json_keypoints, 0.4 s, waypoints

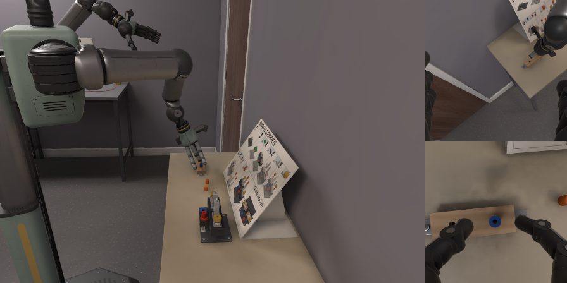R 574 -10 68, 40 -25 -88, -41 -91 7, 44, tips 0 -34 145, 23 103 129, 0 28 147, -23 103 129. L 449 309 526, 61 -56 -57, -79 -48 -38, 126, tips 0 76 145, 23 -74 147, 0 -74 147, -23 -74 147. Camera 77 -1025 657, 44 80 -41, 88 -47 3
{"right": {"points": [526.6, 19.7, 173.8, 587.4, 18.9, 65.5, 561.4, -39.1, 70.1], "thumb": [0.0, -33.7, 145.3], "index": [23.0, 102.7, 129.0], "middle": [0.0, 27.7, 146.6], "ring": [-23.0, 102.6, 129.2]}, "left": {"points": [376.3, 376.1, 594.2, 391.8, 274.1, 498.8, 507.2, 344.7, 554.0], "thumb": [0.0, 75.8, 144.9], "index": [23.0, -74.1, 146.5], "middle": [0.0, -74.1, 146.5], "ring": [-23.0, -74.1, 146.5]}}

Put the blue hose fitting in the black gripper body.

{"right": {"points": [526.9, 18.9, 174.0, 584.7, 11.6, 66.3, 564.8, -33.0, 69.7], "thumb": [0.0, -25.2, 144.4], "index": [23.0, 102.5, 128.7], "middle": [0.0, 21.3, 145.6], "ring": [-23.0, 102.3, 129.3]}, "left": {"points": [375.8, 375.7, 594.5, 391.3, 273.7, 499.1, 506.7, 344.3, 554.3]}}
